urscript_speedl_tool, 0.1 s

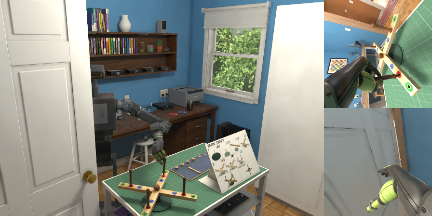R -652 351 1290, 67 50 -55, -47 -29 -83, 96, tips 15 -12 123, 21 106 124, 4 106 125, -13 107 122, -28 104 102. L 17 719 1346, 53 81 -25, 43 0 90, 2, tips 15 -34 124, 16 -58 125, 7 -45 62, -10 -43 56, -22 -42 51. Base. Camera 886, 0 27 96, 100 -1 0

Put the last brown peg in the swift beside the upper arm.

speedl(in_tool([0.000, 0.000, 0.000, 0.00, 0.00, 0.00]), a=5) # right
rq_move(0) # right
set_thumb([0.000, 0.000, 0.000]) # right
set_index([0.000, 0.000, 0.000]) # right
set_middle([0.000, 0.000, 0.000]) # right
set_ring([0.000, 0.000, 0.000]) # right
set_little([0.000, 0.000, 0.000]) # right
speedl(in_tool([0.006, 0.000, 0.008, 0.00, 0.00, 0.00]), a=5) # left
rq_move(255) # left
set_thumb([0.000, 0.000, 0.000]) # left
set_index([0.000, 0.000, 0.000]) # left
set_middle([0.000, 0.000, 0.000]) # left
set_ring([0.000, 0.000, 0.000]) # left
set_little([0.000, 0.000, 0.000]) # left
set_base([0.000, 0.000, 0.00])
